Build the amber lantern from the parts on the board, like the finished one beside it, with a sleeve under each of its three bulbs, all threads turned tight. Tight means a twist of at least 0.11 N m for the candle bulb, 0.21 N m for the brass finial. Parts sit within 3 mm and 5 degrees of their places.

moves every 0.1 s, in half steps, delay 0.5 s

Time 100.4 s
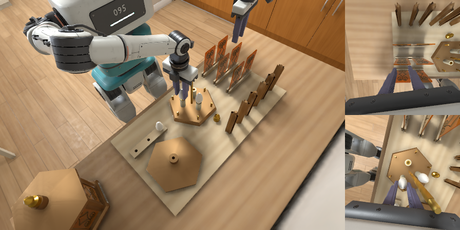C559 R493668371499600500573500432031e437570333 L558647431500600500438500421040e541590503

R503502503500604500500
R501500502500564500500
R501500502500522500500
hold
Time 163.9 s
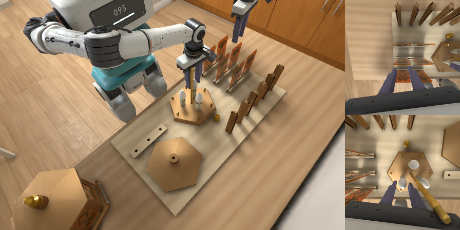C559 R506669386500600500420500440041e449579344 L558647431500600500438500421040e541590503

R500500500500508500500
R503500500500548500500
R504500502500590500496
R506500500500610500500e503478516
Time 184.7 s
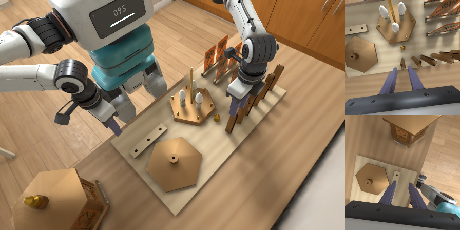C559 R434646321500600501421500561044e360567315 L542651338500600500572500570037e531581413

L500550503
L500560500
L500552500
L500532500
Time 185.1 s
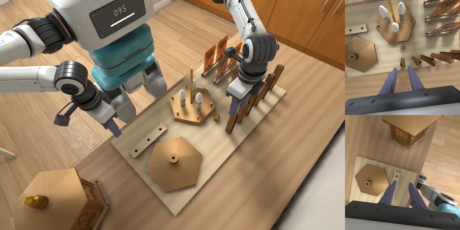C559 R433647321500600500421500561044e360567315 L542651339500600500572500570037e531581413

L500512500
L500504500
hold
hold
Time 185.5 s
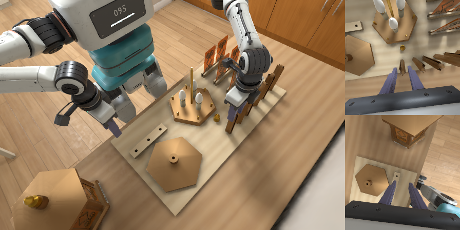C559 R434647321500600500421500561044e360567315 L543662339500600500572500570037e532586413

L500498500500500500473
hold
hold
hold
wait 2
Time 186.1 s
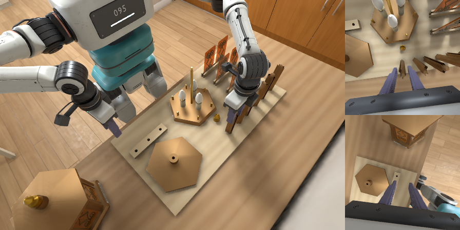C559 R434647321500600500421500561044e360567315 L543665339500600500572500570037e532589413

L500498500
L500484500
L500466500e498478501
L497446503500502500500e498464504
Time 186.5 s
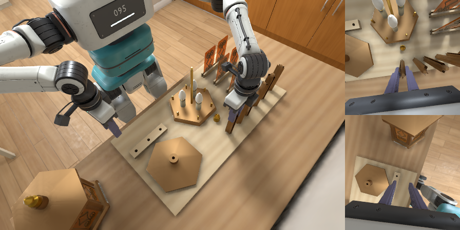C559 R434647321500600500421500561044e360567315 L543665339500600500572500570020e532589413

L495430510500510500500
L489432533500530500500
L479442558500552500500
L475456578500568500500
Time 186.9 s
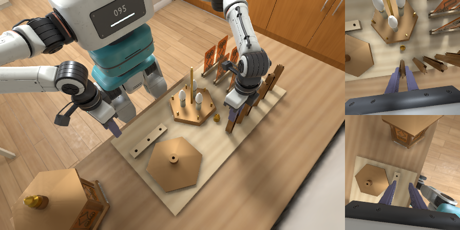C559 R434647321500600500421500561044e360567315 L543663339500600500572500570020e532588413

L473470587501576502500e541476581
L464486587503580500500e533484575
L456500581503578500500e527496564
L455516561501564502500
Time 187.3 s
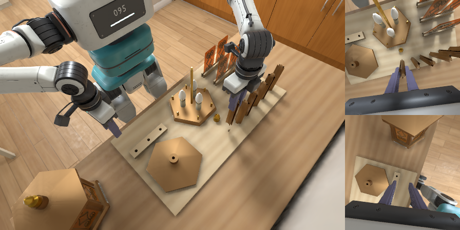C559 R434647320500600500421500561044e360567315 L541649344500600500582500557020e534580417

L459528538503546503500
L475530517503526500500
L491524505
L497514503
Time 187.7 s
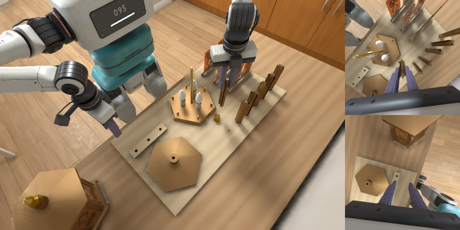C559 R434647321500600500421500561044e360567315 L533643362501600499600499502020e543574435

L500504500
hold
hold
hold
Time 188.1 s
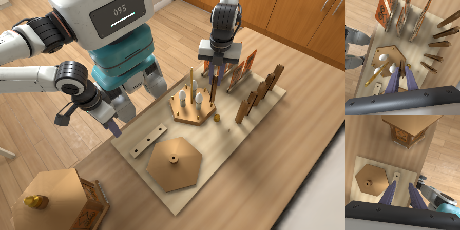C559 R434647321500600500421500561044e360567315 L526649369501600500596499473020e546576442

hold
L500504500
L499508498
L499510498
L500508500
L500508500
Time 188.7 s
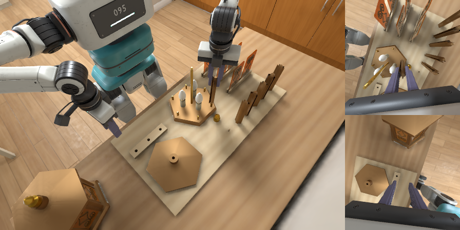C559 R434647321500600500421500561044e360567315 L526650370500600500596500473020e546577441

L500510500
L500510500
L500510500
L500510500
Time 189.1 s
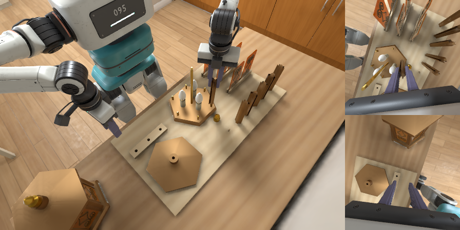C559 R434647321500600500421500561044e360567315 L526652369500600500596500473020e546578441

L500508500
L500508500
L500510500
L500510500
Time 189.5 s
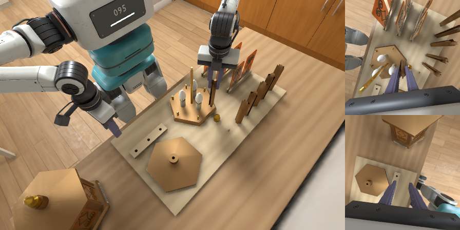C559 R434647321500600500421500561044e360567315 L526654369500600500596500473020e547579441

L500510500
L500508500
L500508500
L500510500
